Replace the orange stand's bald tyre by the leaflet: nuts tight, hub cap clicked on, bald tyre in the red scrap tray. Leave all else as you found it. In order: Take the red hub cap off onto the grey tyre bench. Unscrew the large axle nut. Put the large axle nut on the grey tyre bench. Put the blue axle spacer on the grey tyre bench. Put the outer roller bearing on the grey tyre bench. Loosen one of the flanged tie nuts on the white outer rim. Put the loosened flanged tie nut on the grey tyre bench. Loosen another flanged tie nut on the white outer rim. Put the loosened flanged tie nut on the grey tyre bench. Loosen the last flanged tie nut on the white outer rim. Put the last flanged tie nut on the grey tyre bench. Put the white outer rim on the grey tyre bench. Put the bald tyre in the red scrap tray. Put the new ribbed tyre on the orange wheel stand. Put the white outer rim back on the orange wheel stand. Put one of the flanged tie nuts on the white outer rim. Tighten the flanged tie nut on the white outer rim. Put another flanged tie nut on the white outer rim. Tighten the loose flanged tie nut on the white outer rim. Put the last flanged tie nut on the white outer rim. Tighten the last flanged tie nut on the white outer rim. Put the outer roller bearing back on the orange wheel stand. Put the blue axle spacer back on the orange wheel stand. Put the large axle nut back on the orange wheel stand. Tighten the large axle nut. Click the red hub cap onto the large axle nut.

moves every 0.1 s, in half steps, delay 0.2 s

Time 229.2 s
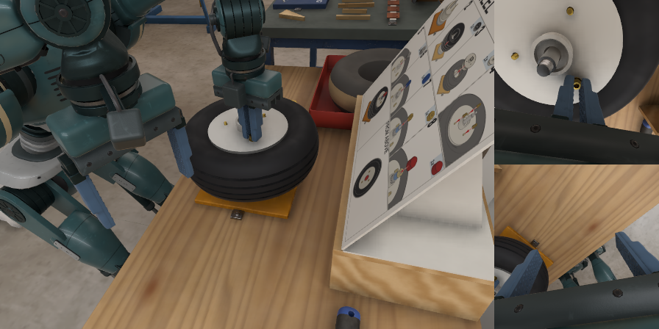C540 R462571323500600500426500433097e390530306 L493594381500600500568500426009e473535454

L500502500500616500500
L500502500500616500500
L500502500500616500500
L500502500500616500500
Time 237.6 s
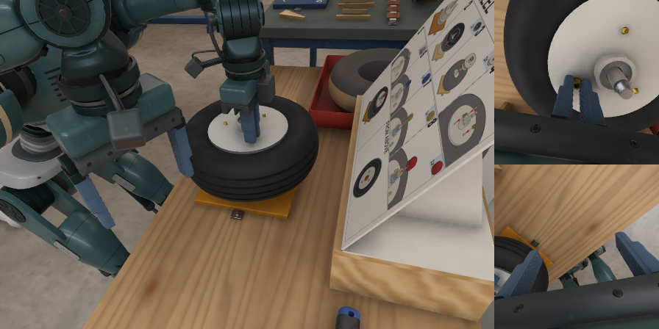C540 R462571323500600500426500433097e390530306 L493595381500600500537500593010e477547455

hold
hold
L500496500
L500480500500492500500
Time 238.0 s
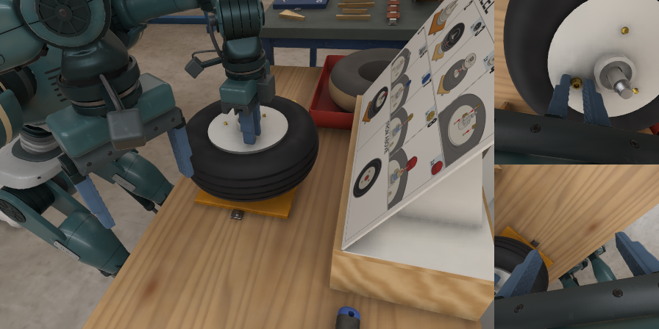C540 R462571323500600500426500433097e390530306 L493595381500600500537500593018e477547455

L500460500500482500500
L500450500500474500500
L500450500500470500500
L500452500500468500500
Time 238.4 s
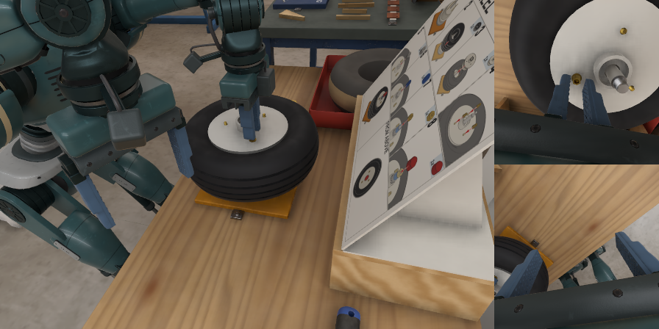C540 R462571323500600500426500433097e390530306 L493589381500600500530500596018e476544454

L499452502500468500500
L499452511500466500500
L500454521500464500504
L500472538500462500500
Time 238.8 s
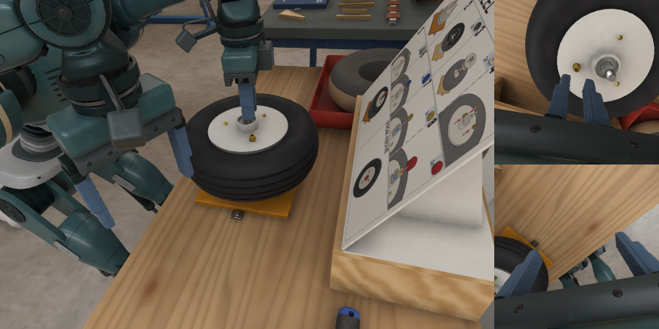C540 R462571323500600500426500433097e390530306 L492579382500600500507500600018e474538454

L500496552500460500500
L500512559500460500500
L500516556501462503500e515498565
L500520556501462503500
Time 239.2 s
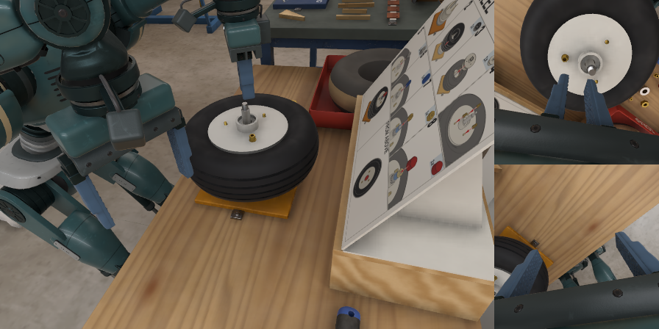C540 R462571323500600500426501433097e390530306 L492575389501600500483500598022e476536460

L500520556500460500500
L499520558500460500500
L499518558500462500500
L501518557502462501500
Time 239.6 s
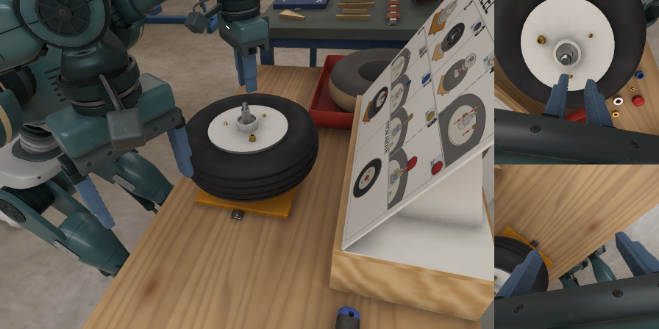C540 R462571323500600500426501433097e390530306 L492579402501600499452501588022e480537477

L501520557502462501500
L500520556500460500500
L499520558500460500500
L499518558500462500500
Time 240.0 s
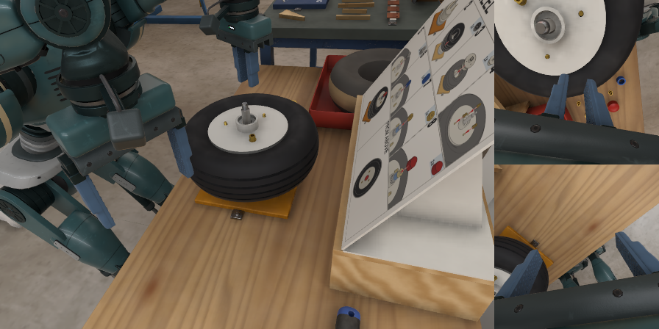C540 R462571323500600500426501433097e390530306 L492583414501600500430501571022e480538489

L500518556499462502500
L500518556499462502500
L501518557502462501500
L501520557502462501500
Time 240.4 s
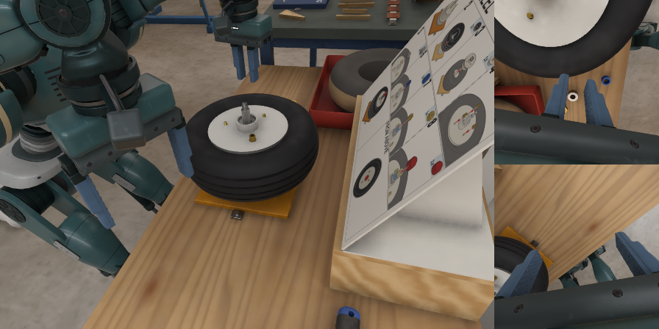C540 R462571323500600500426501433097e390530306 L492587426501600499413501549022e479540502

L500520556500462500500e483504554
L500520556500460500500
L500518556500460500500
L499524554502462501500
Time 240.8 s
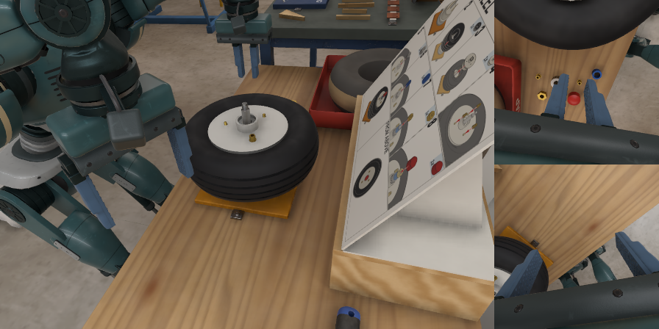C540 R462571323500600500426501433097e390530306 L492591438501600499403501523022e475542513

L499530554502462501500
L500536547500462500500
L499542540500462500500
L499550531500462500500
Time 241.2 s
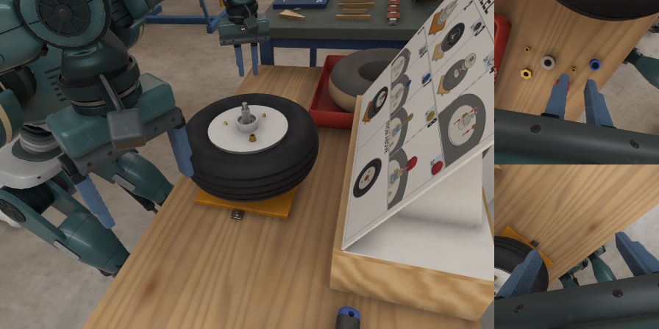C540 R462571323500600500426501433097e390530306 L492596449501600500400501494022e471545523

L501554523500462500500
L501558514500460500500
L500558509500462500500
L498558504502466501500
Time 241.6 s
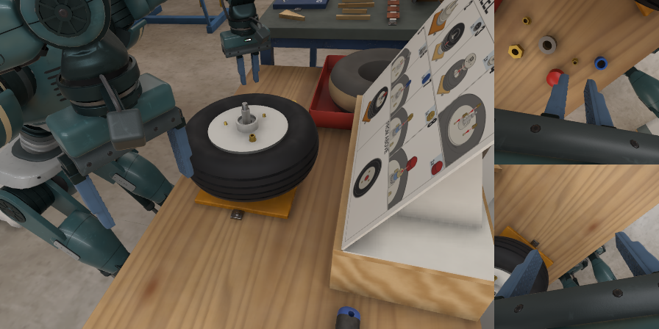C540 R462571323500600500426500433097e390530306 L492606455501600500404501470022e469549527

L500554500500472500500e505512496
L501534498500482500500
L500512500
hold
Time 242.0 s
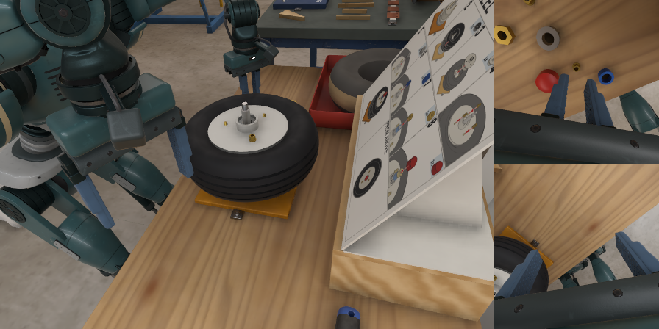C540 R462571323500600500426500433097e390530306 L492618456500600500415500448022e469553527

hold
L500522500500498500496
L500546500500494500500
L500552500500494500500
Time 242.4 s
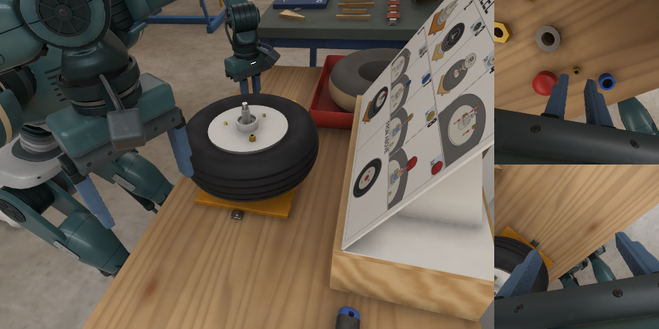C540 R462571323500600500426500433097e390530306 L492619456501600500417501445022e470553527

L500544500500496500500
L500526500
hold
hold
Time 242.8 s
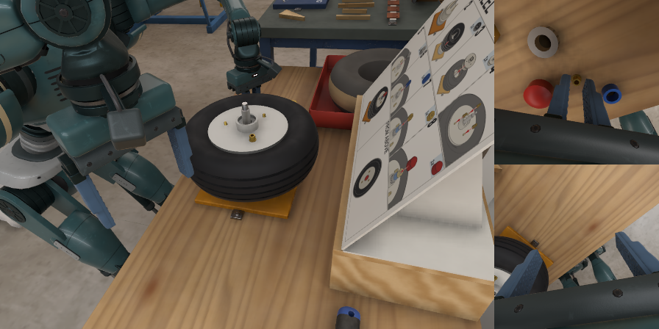C540 R462571323500600500426500433097e390530306 L492629456500600500419500442018e471557526

L500498500500500500482
hold
hold
hold
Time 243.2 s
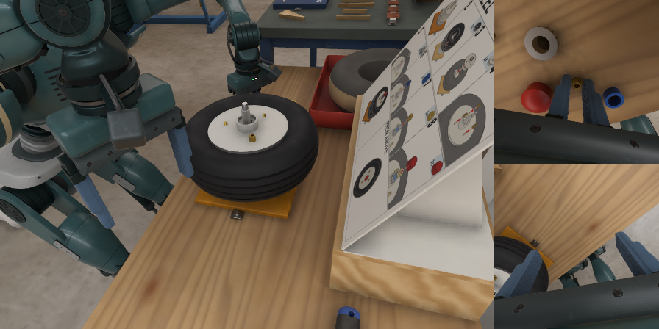C540 R462571323500600500426500433097e390530306 L492630456501600500419501442012e471557526

hold
hold
L500472500500490500500
L500444500500478500500
L500432500500470500500
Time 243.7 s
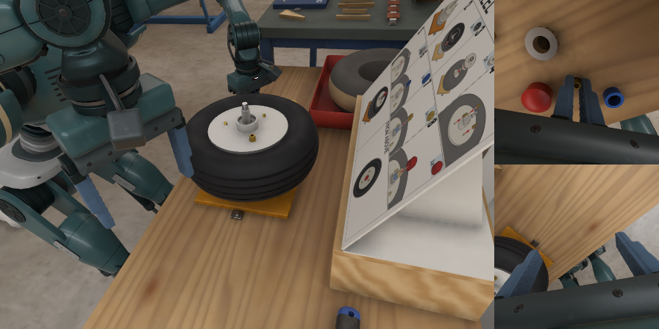C540 R462571323500600500426500433097e390530306 L492629456500600500419501441009e471557526

L500434500500464500500
L500436500500460500500e494472503
L499436497500460500500e495470502
L498436492502460501500e499470493
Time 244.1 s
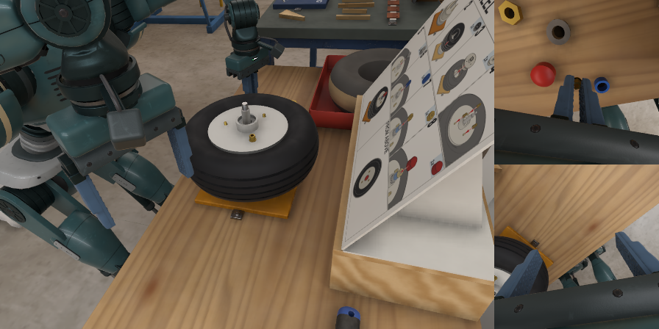C540 R462571323500600500426500433097e390530306 L492614456501600500438500422009e469552528

L497438485502460501500e503470486
L496442473500462500500
L494448465500462500500
L490458454500460500500
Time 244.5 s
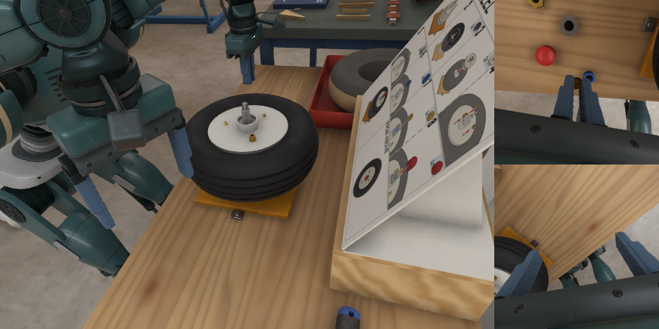C540 R462571323500600500426500433097e390530306 L491602454501600500459500409009e469547526

L488468446500460500500
L488476442500460500500
L489480440500460500500
L487484439500460500500
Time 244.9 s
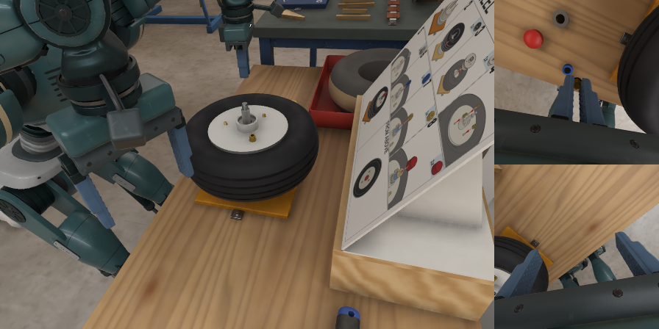C540 R462571323500600500426500433097e390530306 L489594444501600500487500401009e472541519

L485484438500460500500
L487484439500460500500
L487484439497460501500e505472444
L487484439497460501500
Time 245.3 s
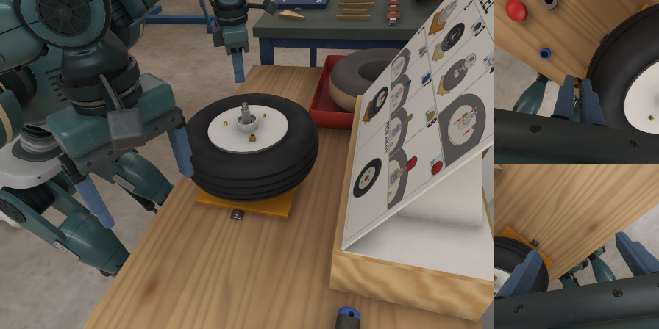C540 R462571323500600500426500433097e390530306 L486590431501600501516500401009e476537507

L487484439500462500500
L487484439500460500500
L487484439500460500500
L487484439500460500500
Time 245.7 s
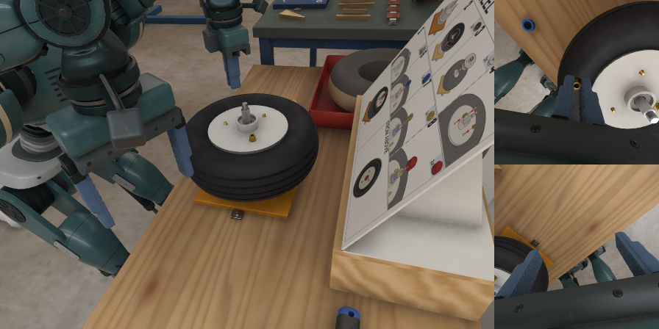C540 R462571323500600500426500433097e390530306 L484587418500600500543500410009e477531495

L488484437500460500500
L488488437498460499500
L486496441498462499500
L489520453500462500500
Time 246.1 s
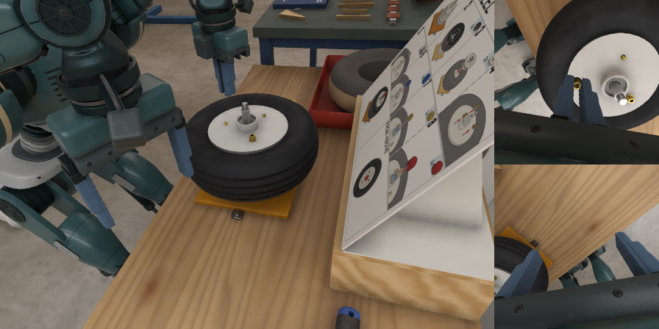C540 R462571323500600500426500433097e390530306 L481583405500600500567500426009e476528481

L494540469500464500500
L499544486500474500500
L500536496500484500500
L498522499
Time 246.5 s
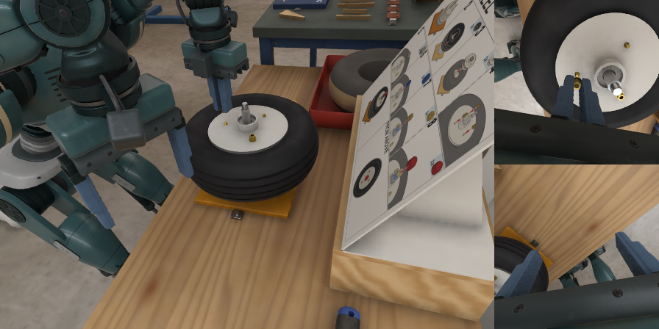C540 R462571323500600500426500433097e390530306 L479588396500600500584500446009e475527472

hold
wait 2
L502500501
L502504501
L500508500
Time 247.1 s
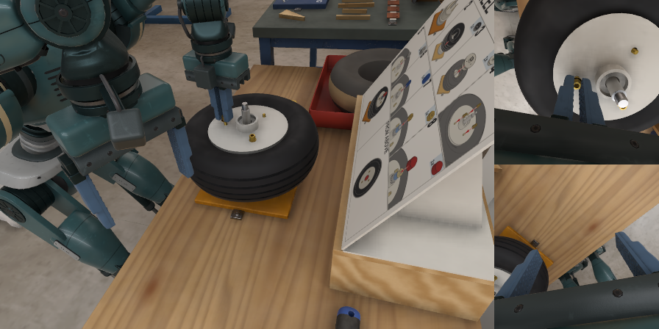C540 R462571323500600500426500433097e390530306 L479592396500600500587500450009e475529471

L500512500
hold
hold
hold
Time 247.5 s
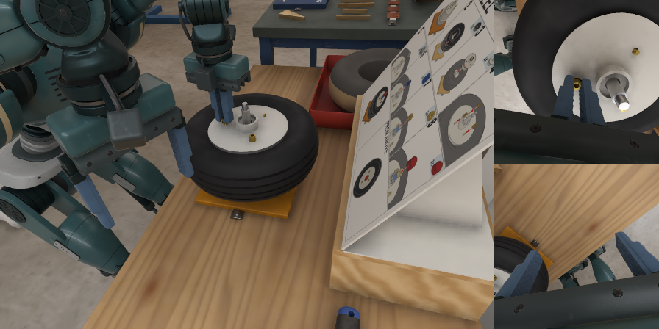C540 R462571323500600500426500433097e390530306 L479594396500600499587499450009e476530471

L500502500500546500500
L500502500500592500500
L500502500500614500500
L500502500500618500500
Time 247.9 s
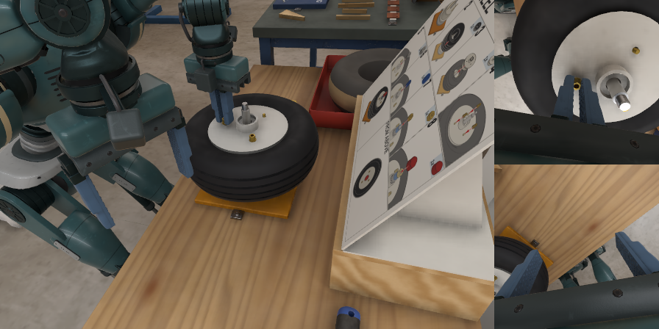C540 R462571323500600500426500433097e390530306 L479594396500600500574500433009e477532471

L500502500500618500500
L500502500500616500500
L499502502500616500500e506516501
L499502502500618500500
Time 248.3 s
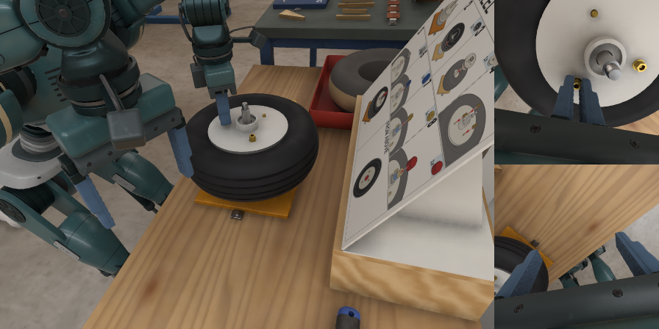C540 R462571323500600500426500433097e390530306 L479594396500600500511500401009e478535471

L499502502500618500500
L499502502499618502500
L499502502499616502500
L499502502500616500500
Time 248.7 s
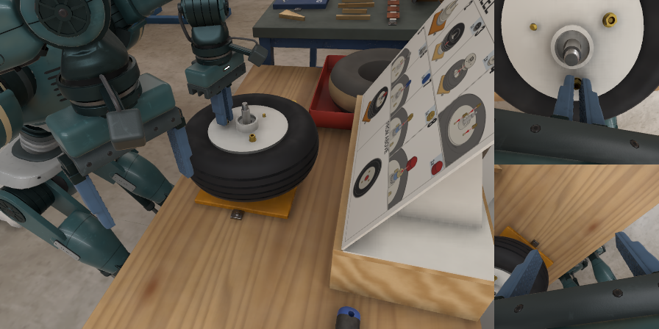C540 R462571323500600500426500433097e390530306 L479594396501600500426501433009e480540471

L499502502500616500500
L499502502500616500500e503510499
L499502502500616500500
L501502503500616500500
